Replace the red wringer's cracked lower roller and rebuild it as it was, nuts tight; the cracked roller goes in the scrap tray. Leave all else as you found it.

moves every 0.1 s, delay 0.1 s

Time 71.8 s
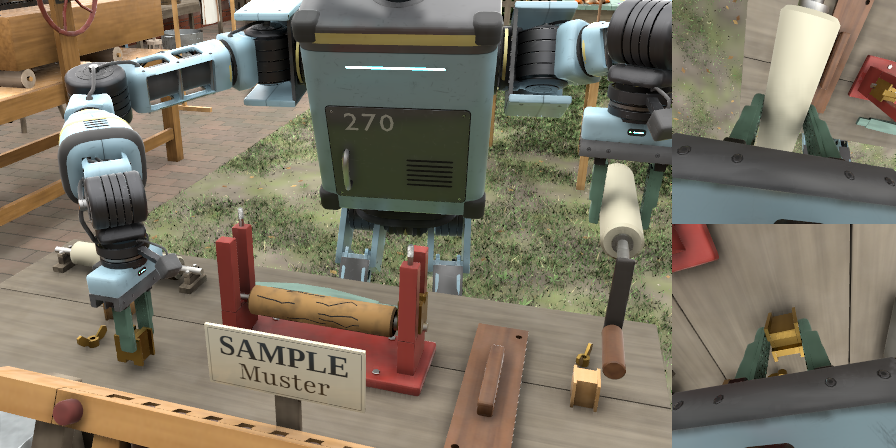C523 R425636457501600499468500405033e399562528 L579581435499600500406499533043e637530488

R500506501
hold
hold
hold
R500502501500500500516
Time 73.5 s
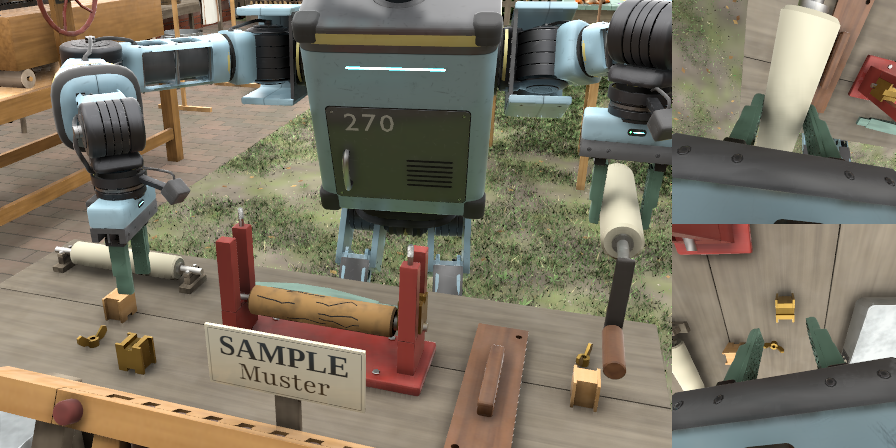C523 R428607457500600500492500400049e398550528 L579581435499600500406499533043e637530488

R555476498501475500500e521487477
R560486498500476500500e525490474
R562491498500477500500e528494473
R562492499500478500500e531495473
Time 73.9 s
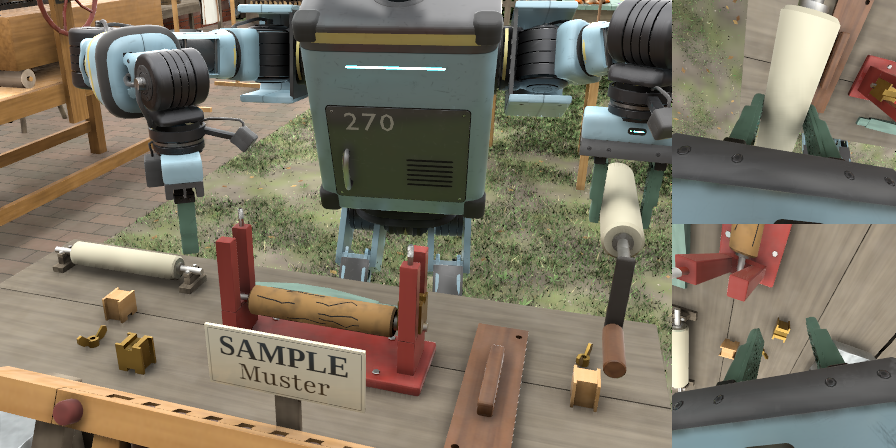C523 R451594456500600499529499404049e406544520 L579581435499600500406499533043e637530489

R562492499500478500500e535494473
R563491498500478500500e539493474
R562492498500478499500e540496476
R562491498500478499500e542495479
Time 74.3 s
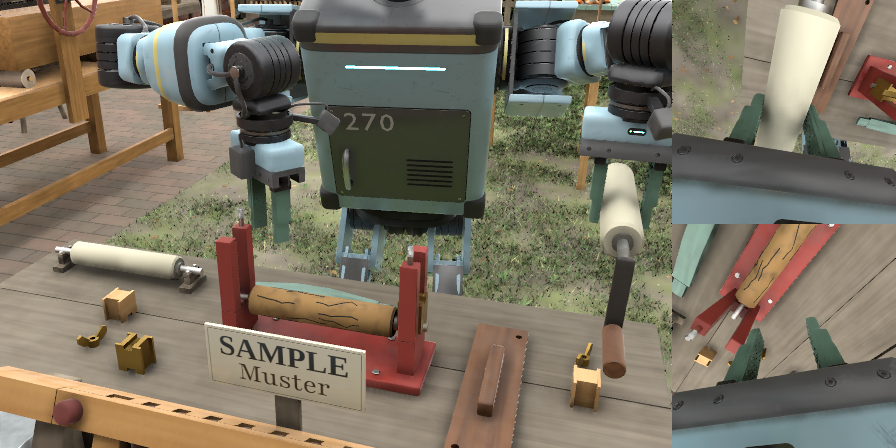C523 R478591455499600500559500420049e422542508 L579581435499600500406499533043e636530488

R562492499500478500500e546495481
R562491498499478500500e550495483
R561493498499478500500e552496486
R556497499500479500500
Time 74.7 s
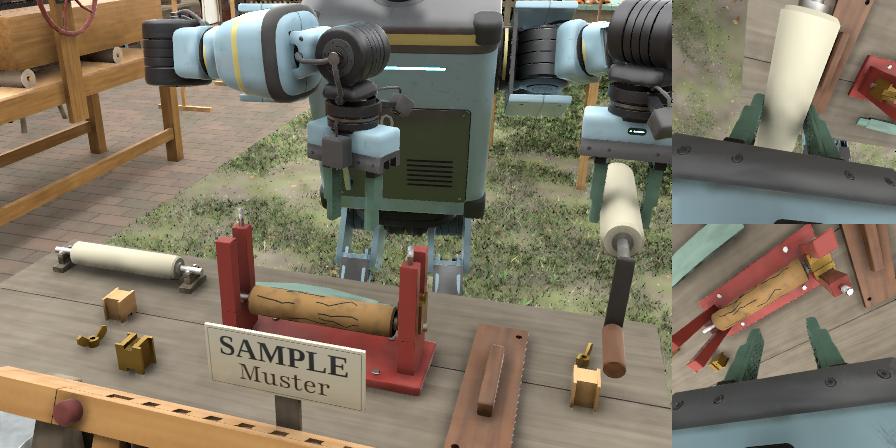C523 R505587455500600500583500444049e443539499 L579581435499600500406499533043e636530489

R539508500500483499500
R518518500500489499500
R504515500
hold
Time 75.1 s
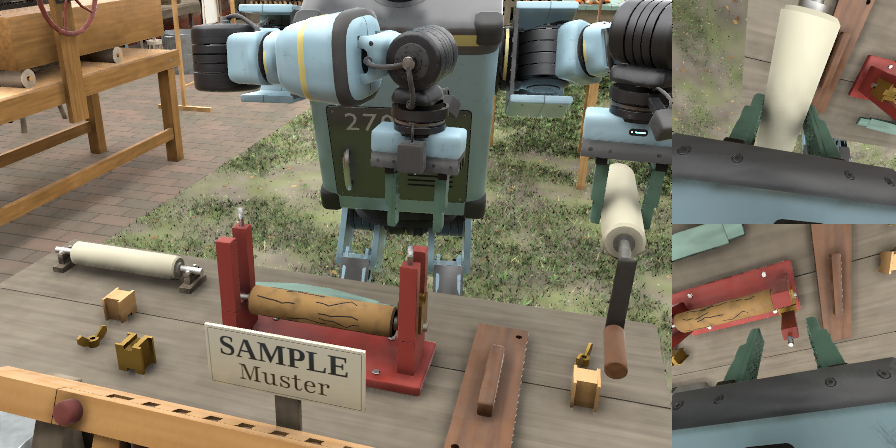C523 R523590454500600500594500467049e458542496 L579581435499600500406499533043e637530488

R500500500
hold
R500502501
R500514502
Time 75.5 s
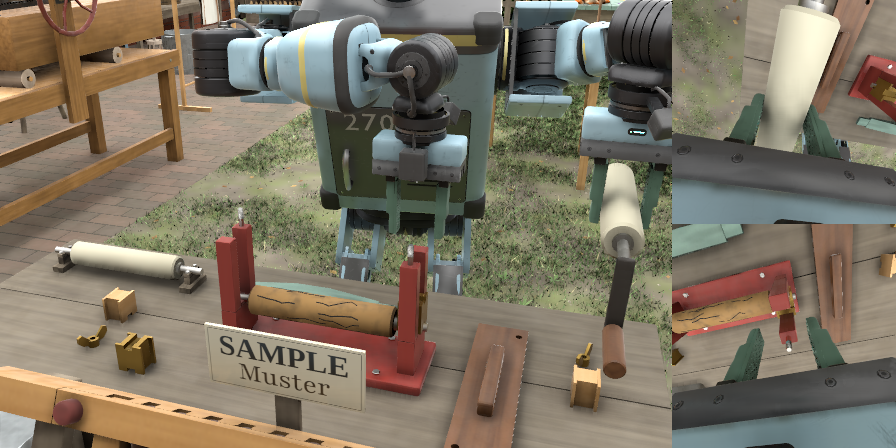C523 R523592454500600500594500467049e458543496 L579581435499600500406499533043e637530488

R500527503
R500535503e497516499
R500538501499499500500e499517499
R499539500e500519499
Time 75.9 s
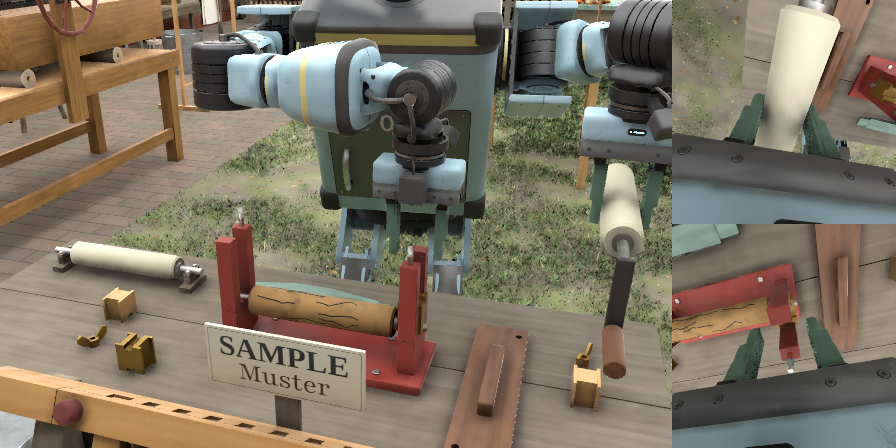C523 R523602455500600500594500467049e457548495 L579581435499600500406499533043e637530488

R500536501
R500527501
R500518501500500500460
R500509501500500500460
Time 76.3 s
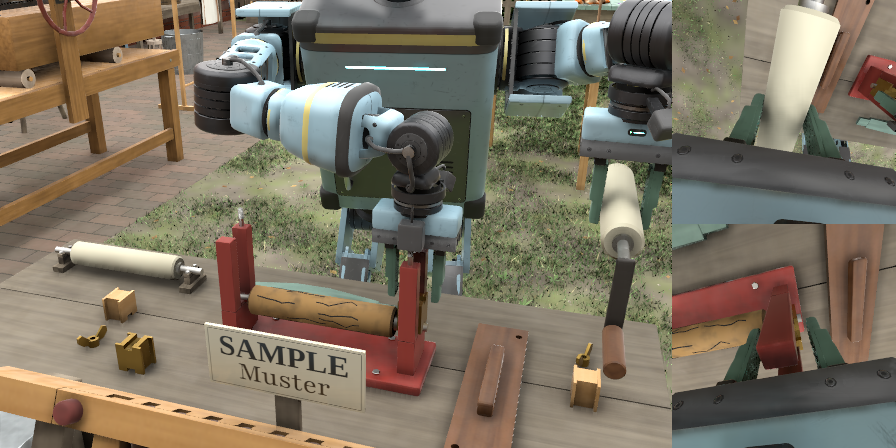C523 R523617455500600499595500468049e457555495 L579581435499600500406499533043e637530488

R500504500500500500460
R499501500500500500490
R499501500500500500490
R499501500500500500490
hold
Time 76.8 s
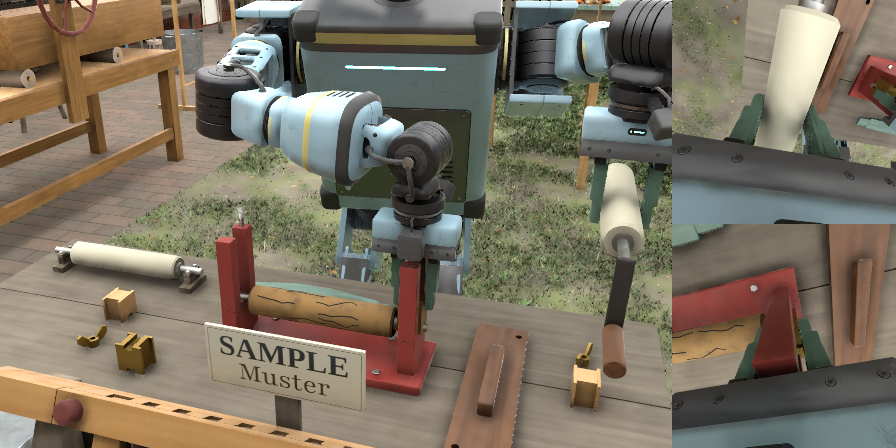C523 R523619455500600500595500468033e457557495 L579581435499600500406499533043e637530489

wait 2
R500487500
R500472500
R500459499e499476500
R499455500
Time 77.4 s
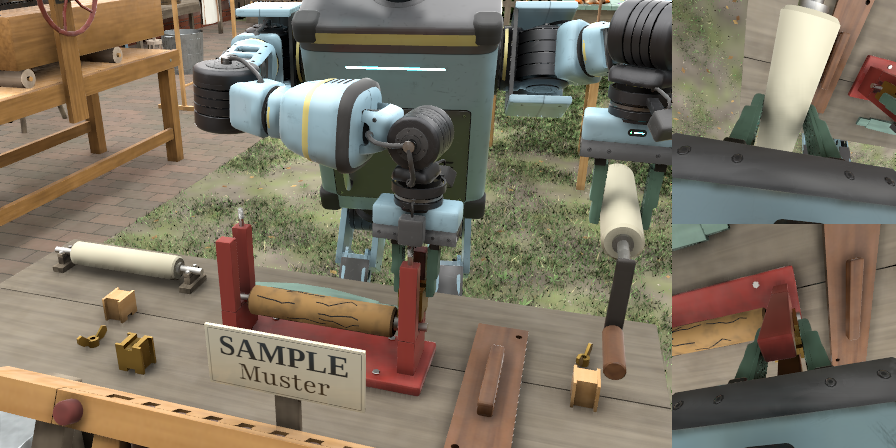C523 R523612455500600500595500468033e457554495 L579581435499600500406499533043e637530488

R500454500
R500455501
R502453505
R505453511500504500500e502474504
